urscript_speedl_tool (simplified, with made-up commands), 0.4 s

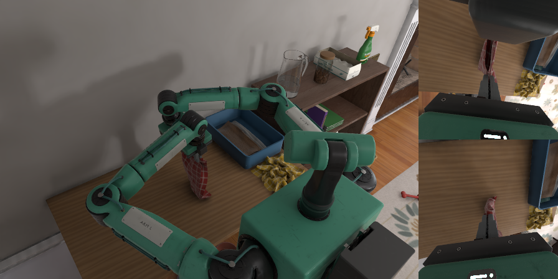R -84 910 1010, 17 98 9, 77 -19 61, 2. L -7 910 925, 8 97 21, 77 -20 61, 2. Base. Camera 1158, 3 66 75, 100 -4 0

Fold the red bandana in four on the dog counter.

right: speedl(in_tool([0.002, -0.087, 0.067, 0.07, -0.01, -0.01]), a=5)
right: rq_move(248)
left: speedl(in_tool([-0.008, -0.089, 0.064, 0.07, 0.01, 0.01]), a=5)
left: rq_move(255)
set_base([0.000, 0.000, 0.000])
